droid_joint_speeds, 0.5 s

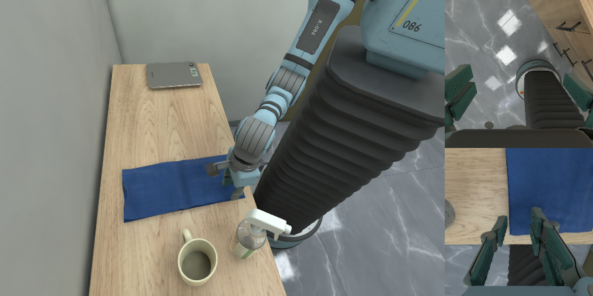R joints 27 4 78 2 -106 -132, 429 -241 847, -3 -2 -100, -75 -66 4, 34. L joints 64 0 44 0 -108 0, 552 212 1004, 0 0 -100, 0 -100 0, 120. Torso joints 422. Camera 716 -206 1374, -59 -18 -79, -44 89 13

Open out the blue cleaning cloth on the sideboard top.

[-0.05, 0.01, -0.02, 0.04, 0.11, 0.01, 0.74, 0.00, 0.00, 0.00, 0.00, 0.00, 0.00, 0.00, 0.000]
